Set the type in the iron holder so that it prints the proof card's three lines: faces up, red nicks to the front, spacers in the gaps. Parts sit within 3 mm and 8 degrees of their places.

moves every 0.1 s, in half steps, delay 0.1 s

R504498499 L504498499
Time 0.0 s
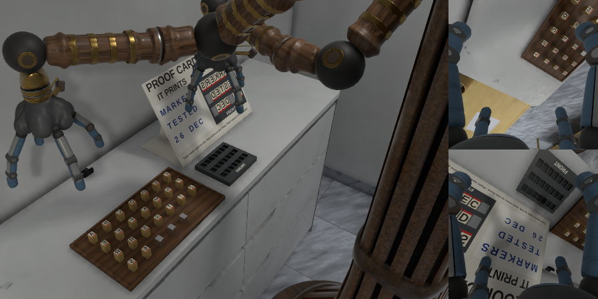C539 R496678538500600500426500433195t500390679i609500679m500609679r391500679e568613462 L402668444500600500574500567195t500610679i610500679m500390679r390500679e499606483

Li503500499r497500499
Li513500495r487500495
Li523500489r477500489
Li529500483r471500483
Li523500484r478500484
Li512500490r488500490
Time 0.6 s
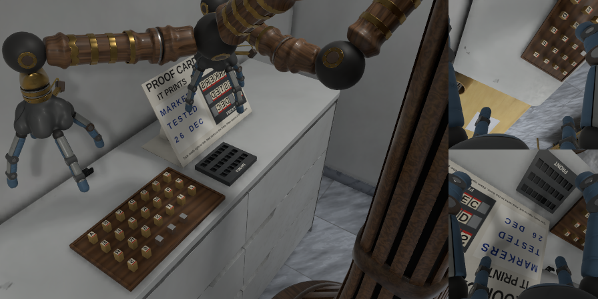C539 R496678538500600500426500433195t500390679i609500679m500609679r391500679e568613462 L402668444500600500574500567195t500610679i637500665m500390679r363500665e499606483

Li505500495r495500496
Li505500496r497500497
Li505500495m500501500r494500495
R512498508 L507498503500508500500t500494500m500506500
R526498518 L513500506500518500500t500488500m500512500
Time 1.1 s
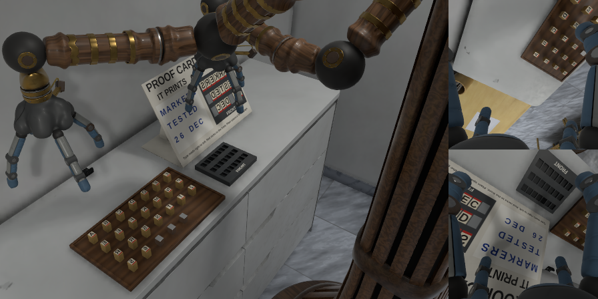C539 R496678538500600500426500433195t500390679i609500679m500609679r391500679e568613462 L402668444500600500575500566195t500609679i642500661m500391679r358500661e499606483

R545500534 L522504508500524500500t500489500m500512500
R564500551e512518520 L530506511500526502500t500491500m500511500
R579498563e513518526 L537508515500528502500t500494500m500511500
R586498567e516522532 L544512520500528500500t500495500m500511500
R586498569e515522536 L549514521500526498500t500495500m500511500
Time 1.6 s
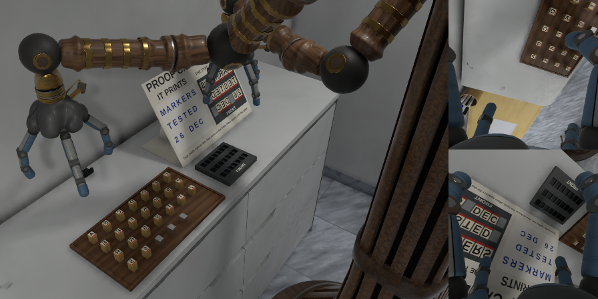C539 R512678551500600500426500433195t500390679i609500679m500609679r391500679e572618466 L409670447499600500589501546164t500593679i641500662m500410679r355500658e506611481

R586500569e513520538 L553516523500526498500t500493500m500511500
R586500569e514518540 L555518524502526500500t500492500m500511500
R586500569e512518544 L555520524502526500500t500492500m500511500
R586500569e513518546 L555522522500526500500t500492500m500512500
R586498569e511516547 L553524523500526498500t500492500m500512500
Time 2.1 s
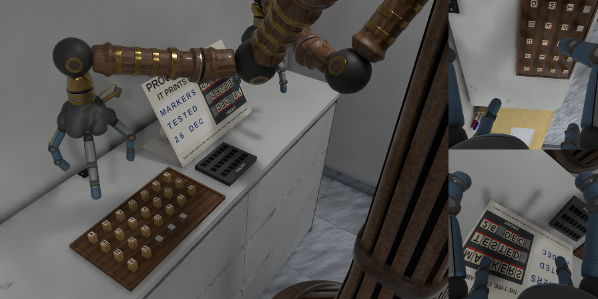C539 R535678570500600500426500433195t500390679i609500679m500609679r391500679e578624475 L423676453499600500598501522136t500582679i641500662m500427679r355500658e523619479

R588500569e511514549 L551524523500526498500t500492500m500512500
R586500569e510512551 L551526525502528498500t500492500m500512500
R586500569e510510555 L551528523502528498500t500491500m500512500
R586498569e508508555 L551530521500526500500t500489500m500512500
R584498566e508506555 L549534521500526500500t500488500m500513500
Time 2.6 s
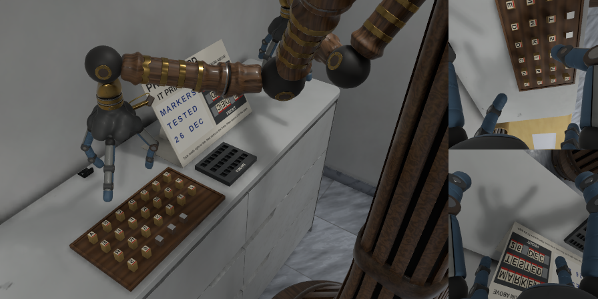C539 R558678590500600499426500433195t500390679i609500679m500609679r391500679e582628489 L437684460499600500600501496104t500568679i641500662m500445679r355500658e538627472

R579500563e508504553 L546536520502526498500t500488500m500513500
R564500551e505502546 L544538518502526498500t500487500m500513500
R545498536e502500532 L540544517500526498500t500487500m500513500
R526498518 L535548514500528498500t500487500m500513500
R509498504 L530550511502528500500t500487499m500513499
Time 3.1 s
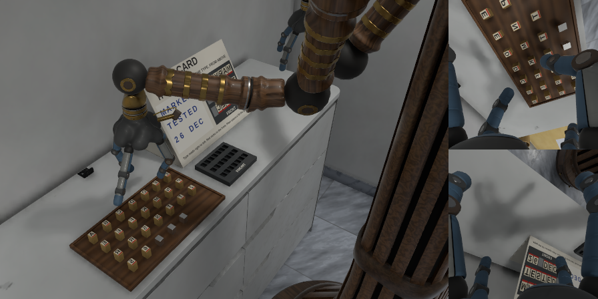C539 R575678604500600499426499433195t500390679i609500679m500609679r391500679e583629502 L448695466500600500595500470064t500548679i641500662m500464680r355500658e552632463

L524550508502526500500t500487499m500508499
L517550503500526500500t500487500m500506500
L511544502500526500500t500489500m500504500
L507538503500526500500t500489500
L504528499500520500500t500494497i504500496m500513495r501500501
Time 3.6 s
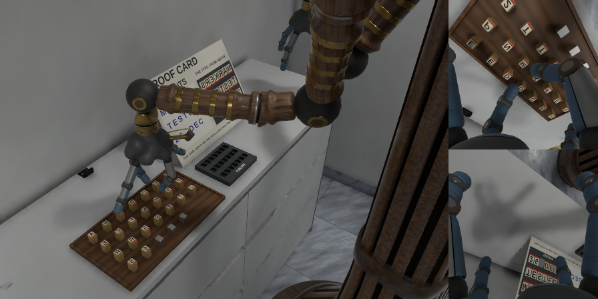C539 R575678604500600500426500433195t500390679i609500679m500609679r391500679e584629503 L453709468499600500584500446032t500528679i641500662m500476679r355500658e557635455

L502520498t500499500i505500495m500501500r499500499
L502510498t500498499m500503498r499500499
Lt500490496i503500498m500510494r502500502
Lt500499501i506500495m500497502r499500499
Lt500501500m500500501r499500499
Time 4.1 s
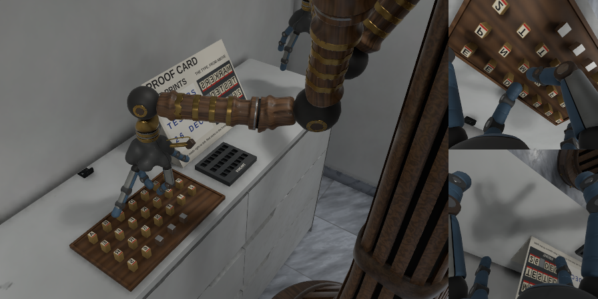C539 R575678604500600500426500433195t500390679i609500679m500609679r391500679e584629503 L453713468500600500581500441012t500518676i641500662m500486674r356500660e556636452

Lt500504503m500491504r498500498
L502500498m500495502r497500497
Li501500499
R504498497 L504498497
L504498497
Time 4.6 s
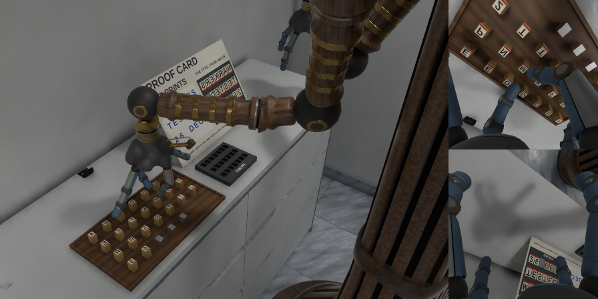C539 R575678604500600500426500433195t500390679i609500679m500609679r391500679e584629503 L453713468500600500581500441024t500522679i645500658m500478679r357500660e557636452

hold
hold
R502498498 L504512497
L504526497498500500500
L504530499
L504528499498500502500
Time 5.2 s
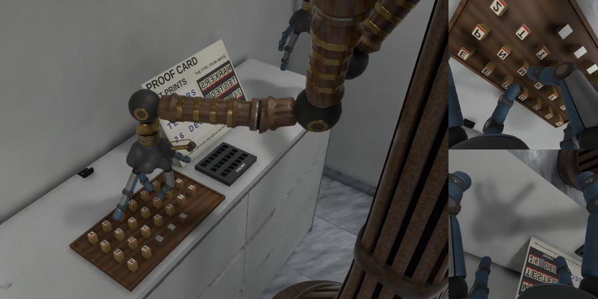C539 R576678604500600500426500433195t500390679i609500679m500609679r391500679e584630502 L454716468500600499581500441024t500522679i645500659m500478679r357500660e557636452

Li502500498
L502504500
hold
L502498498
hold
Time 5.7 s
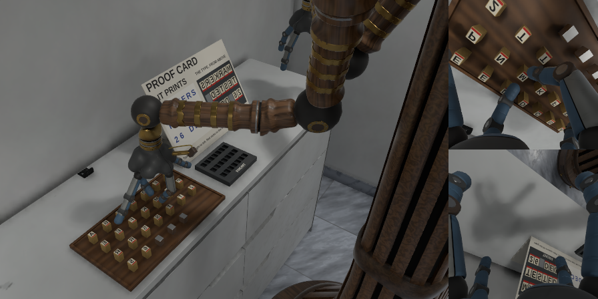C539 R576678604500600500426500433195t500390679i609500679m500609679r391500679e584630502 L454720468499600498581500441024t500522679i644500659m500478679r357500660e557636452

hold
hold
L502498500
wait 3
L504510497
L504520497
L502518498
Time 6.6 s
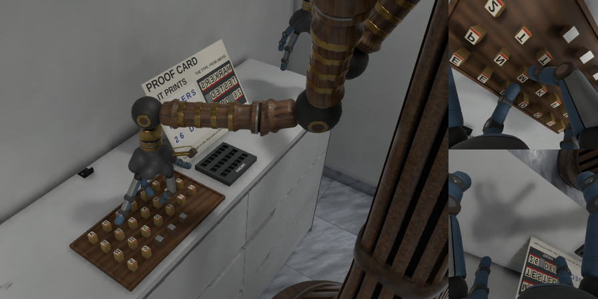C539 R576678604500600500426500433195t500390679i609500679m500609679r391500679e584630502 L454721468499600499581500441024t500522679i644500659m500478679r357500660e557636452

L500512498
L502506500
hold
hold
Lt500497500i502500498m500503500r497500498
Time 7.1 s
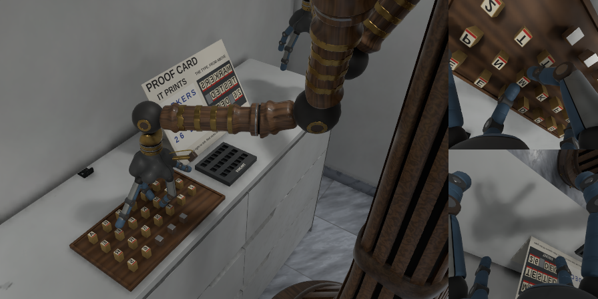C539 R576678604500600500426500433195t500390679i609500679m500609679r391500679e584630502 L454724468499600499581500441024t500522679i644500659m500478679r357500660e556637451

Lt500495500m500505500
Lt500495500m500505500
Lt500498499i502500498m500503498r500500499
L502496498t500498499i500500499m500503498r504500503
L502482498t500497499i499500500m500505498r505500504
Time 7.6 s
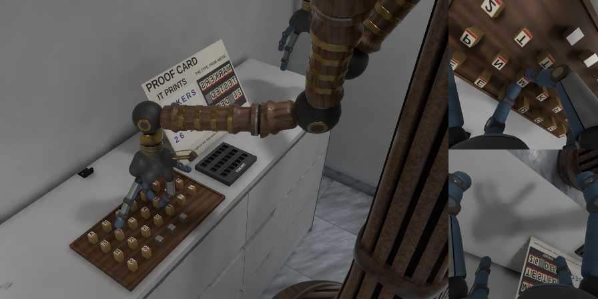C539 R576678604500600500426500433195t500390679i609500679m500609679r391500679e584630502 L454724468499600499581500441017t500518679i643500661m500481679r355500658e556636451

L505464503t500497499i499500500m500504499r503500503
L521452523r503500503
L539454548r504500503
L556470571
L564490584498500500500
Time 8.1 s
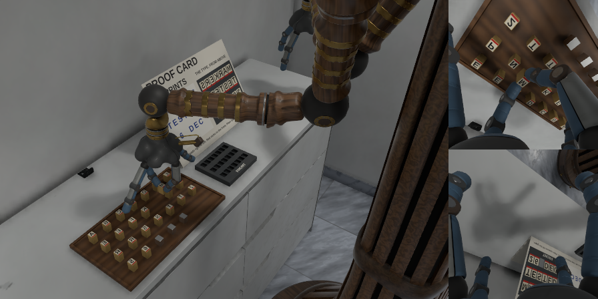C539 R576678604500600500426500433195t500390679i609500679m500609679r391500679e584630502 L459714475498600499581501441017t500518679i636500666m500482679r361500663e561634455

L569498587
L569500587
L567500587
L567498587
L569498587
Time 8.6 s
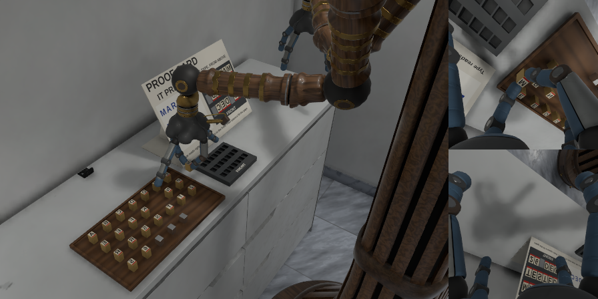C539 R576678604500600500426500433195t500390679i609500679m500609679r391500679e584630502 L478714500498600498581500441017t500518679i636500666m500482679r363500664e575628464

L567498587e520490507
L567498587e503508485
L564500584i505500496r501500501e494514479
L564500580e485514483
L556502573e479512488
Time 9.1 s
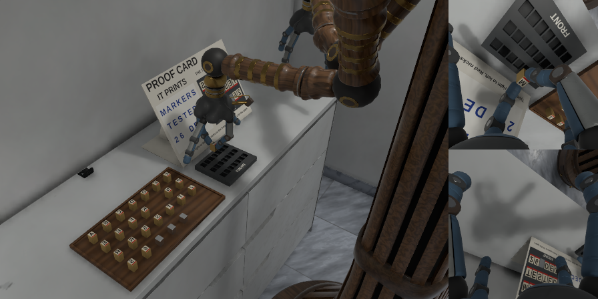C539 R576678604500600500426500433195t500390679i609500679m500609679r391500679e584630502 L496714525498600497581500441017t500518679i636500666m500482679r363500664e580627463

L542508553e478510492
L526514532e484504501
L513510514
hold
hold
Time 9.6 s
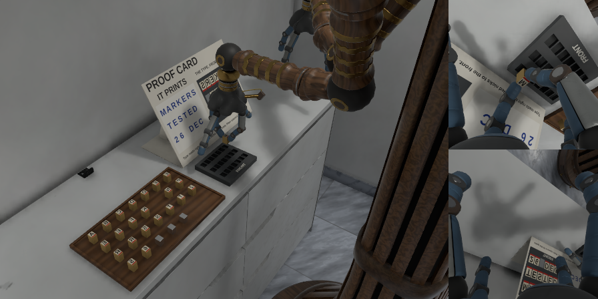C539 R576678604500600500426500433195t500390679i609500679m500609679r391500679e584629502 L505716536498600497581500441017t500518679i637500665m500482679r364500665e577628462

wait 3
L499500496
hold
L499498496
L499498496
hold
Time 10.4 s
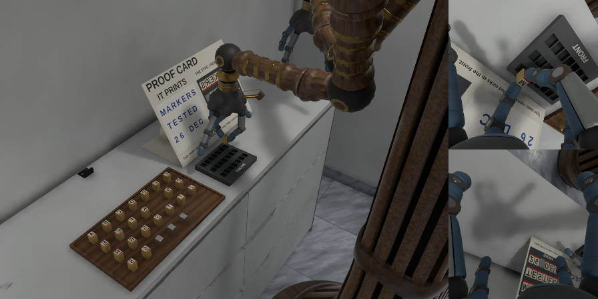C539 R576678604500600500426500433195t500390679i609500679m500609679r391500679e584629502 L505716535498600498581500441017t500518679i637500665m500482679r364500665e577628461

hold
L498500502
L497504505
L498510502
L500516500
L500518498
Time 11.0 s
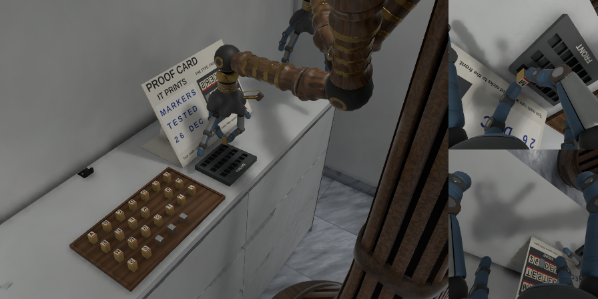C539 R576678604500600500426500433195t500390679i609500679m500609679r391500679e584629502 L504718536498600498581500441017t500518679i637500665m500482679r364500665e576628462

L499516496
L501514496
L502512498
hold
hold
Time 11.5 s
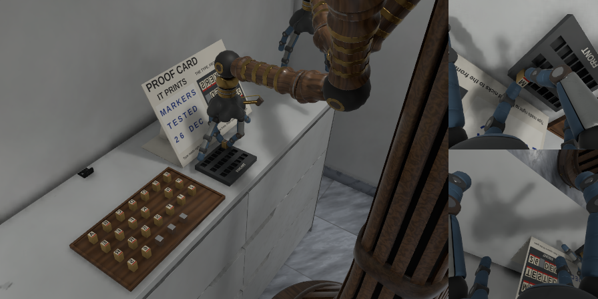C539 R576678604500600500426500433195t500390679i609500679m500609679r391500679e584629502 L504722536498600498581500441017t500518679i637500665m500482679r364500665e574629462

hold
L501506496
L501512496t500498499i502500498m500503499
Lt500499500i501500499m500501500
L500500498t500501500i501500500m500499500
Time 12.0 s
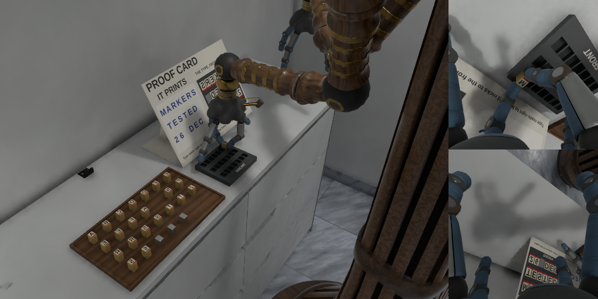C539 R576678604500600500426500433195t500390679i609500679m500609679r391500679e584629502 L504724536498600498581500441017t500518679i636500666m500481680r364500665e574629462

Lt500502500m500499500
Lt500502500m500498500
Lt500503500i501500500m500497500
Lt500503500i498500502
Li504500497m500498499r496500497
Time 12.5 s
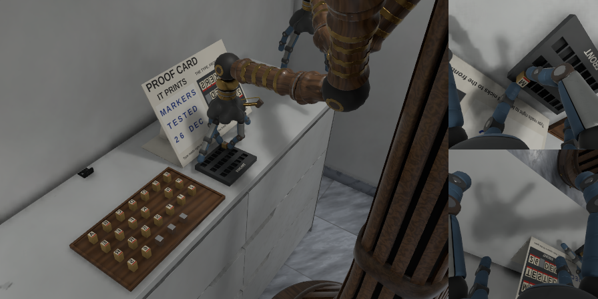C539 R576678604500600500426500433195t500390679i609500679m500609679r391500679e584629502 L504724536498600498581500441023t500521679i638500665m500479680r364500665e574629462

Li506500495r493500495
Lr493500494
L500496498i505500495r495500496
L499480496r497500497
L494466489i503500497
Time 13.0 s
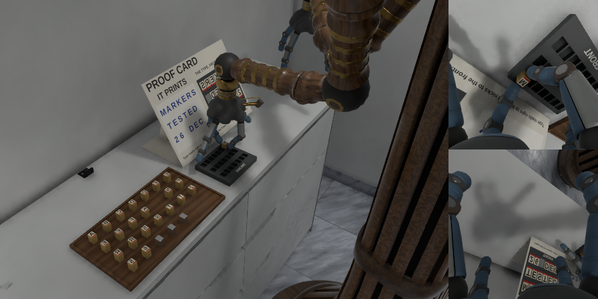C539 R576678604500600500426500433195t500390679i609500679m500609679r391500679e584629502 L504723537498600498581500441025t500523679i642500661m500477679r356500659e574629462

L473470464i503500497r499500499
L450480438i503500497e486514482
L434490421i503500497
L429498416i503500497
L425500414i503500497
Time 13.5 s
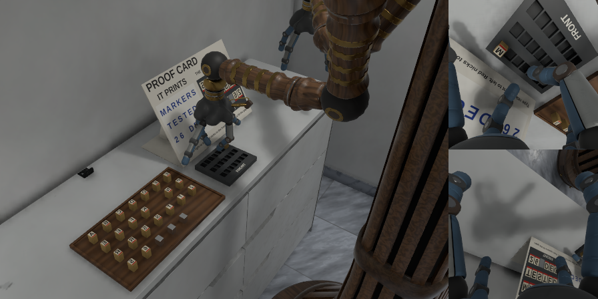C539 R576678604500600500426500433195t500390679i609500679m500609679r391500679e584630502 L492717523498600498581501441025t500523679i639500664m500477679r354500657e572632457

L427500414i503500497
L427500414
L429498416i505500495e461512479
L429498416502500498500i506500495
L429500414
